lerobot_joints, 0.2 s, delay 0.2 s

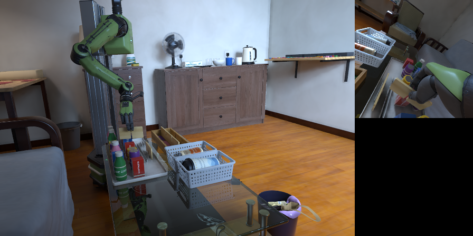R joints -44 53 99 -63 122, 195 -543 574, 5 -6 -100, 7 -100 6, 1, tips 15 38 124, 24 55 125, 7 54 125, -11 43 55. Torso joints 576. Base. Camera 469 -1701 903, -3 97 -24, 100 2 -4
{"j1.pos": -43.8, "j2.pos": 53.0, "j3.pos": 99.2, "j4.pos": -63.3, "j5.pos": 122.2, "grip.pos": 2, "thumb_x.pos": 15.1, "thumb_y.pos": 38.2, "thumb_z.pos": 124.2, "index_x.pos": 23.9, "index_y.pos": 55.2, "index_z.pos": 125.1, "middle_x.pos": 6.7, "middle_y.pos": 54.1, "middle_z.pos": 124.7, "ring_x.pos": -10.8, "ring_y.pos": 42.9, "ring_z.pos": 55.4, "t1.pos": 576.0, "forward.pos": 0.0, "left.pos": 0.0, "turn_left.pos": 0.0}

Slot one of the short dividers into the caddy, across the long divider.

{"j1.pos": -43.4, "j2.pos": 52.9, "j3.pos": 99.3, "j4.pos": -63.7, "j5.pos": 121.8, "grip.pos": 0, "thumb_x.pos": 15.2, "thumb_y.pos": 49.5, "thumb_z.pos": 120.2, "index_x.pos": 22.3, "index_y.pos": 49.8, "index_z.pos": 122.6, "middle_x.pos": 6.0, "middle_y.pos": 47.5, "middle_z.pos": 121.2, "ring_x.pos": -10.8, "ring_y.pos": 42.9, "ring_z.pos": 55.3, "t1.pos": 576.0, "forward.pos": 0.0, "left.pos": 0.0, "turn_left.pos": 11.0}
